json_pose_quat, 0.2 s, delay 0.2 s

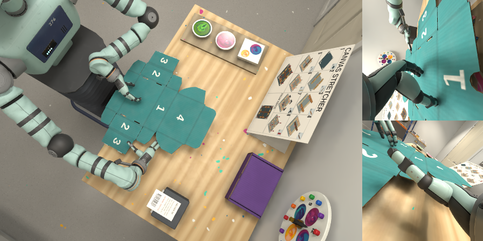R 579 -174 842, -10 21 -97, 25 95 18, 81, tips 103 15 34, 22 120 82, 4 129 86. L 383 18 864, 46 35 -82, -78 60 -19, 68, tips 12 1 104, 17 -80 105, 4 -80 105. Base. Camera 726 -166 1902, -9 17 -98, 86 50 1
{"right": {"position": [0.579, -0.174, 0.842], "rotation": [0.063, -0.121, -0.986, -0.099], "gripper": 0.081, "thumb": [0.103, 0.015, 0.034], "index": [0.022, 0.120, 0.082], "middle": [0.004, 0.129, 0.086]}, "left": {"position": [0.383, 0.018, 0.864], "rotation": [0.299, -0.446, 0.842, 0.047], "gripper": 0.068, "thumb": [0.012, 0.001, 0.104], "index": [0.017, -0.080, 0.105], "middle": [0.004, -0.080, 0.105]}, "base": [0.000, 0.000, 0.000]}

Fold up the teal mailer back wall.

{"right": {"position": [0.573, -0.148, 0.881], "rotation": [0.014, 0.024, -0.981, -0.189], "index": [0.023, 0.122, 0.079], "middle": [0.004, 0.129, 0.085]}, "left": {"position": [0.386, 0.020, 0.858], "rotation": [0.206, -0.436, 0.870, 0.099], "thumb": [0.014, 0.001, 0.105], "index": [0.020, -0.079, 0.105], "middle": [0.003, -0.080, 0.105]}}
